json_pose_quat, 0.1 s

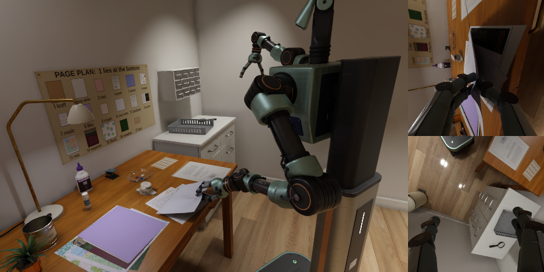R 690 -274 517, 10 13 -99, 46 88 16, 126, tips 0 -75 146, 12 74 147, -12 74 147. L 308 370 75, 74 46 -49, -42 -26 -87, 0, tips 0 7 147, 12 -6 148, -12 -5 148. Base. Camera -435 744 640, 83 -46 -33, -50 -86 -6
{"right": {"position": [0.690, -0.274, 0.517], "rotation": [0.035, 0.238, 0.968, 0.074], "gripper": 0.126, "thumb": [0.000, -0.075, 0.146], "index": [0.012, 0.074, 0.147], "middle": [-0.012, 0.074, 0.147]}, "left": {"position": [0.308, 0.370, 0.075], "rotation": [0.441, -0.755, 0.419, -0.243], "gripper": 0.000, "thumb": [0.000, 0.007, 0.147], "index": [0.012, -0.006, 0.148], "middle": [-0.012, -0.005, 0.148]}, "base": [0.000, 0.000, 0.000]}

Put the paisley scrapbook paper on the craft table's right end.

{"right": {"position": [0.690, -0.273, 0.517], "rotation": [0.035, 0.238, 0.968, 0.073]}, "left": {"position": [0.323, 0.377, 0.095], "rotation": [0.397, -0.779, 0.433, -0.218], "thumb": [0.000, 0.001, 0.145], "index": [0.012, -0.001, 0.146], "middle": [-0.012, 0.001, 0.145]}}
